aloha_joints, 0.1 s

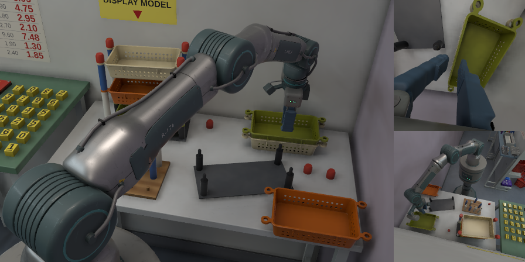R joints 12 70 43 4 61 60, 801 -154 126, 11 3 -99, 95 28 12, 24. Torso joints 253. Base. Camera -262 -369 849, 73 36 -59, 45 -89 1
[0.215, 1.214, 0.751, 0.064, 1.069, 1.045, 0.27, 0.253, 0.000, 0.000, 0.000]

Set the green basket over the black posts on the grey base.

[0.215, 1.214, 0.758, 0.068, 1.056, 1.041, 0.27, 0.253, 0.000, 0.000, 0.000]
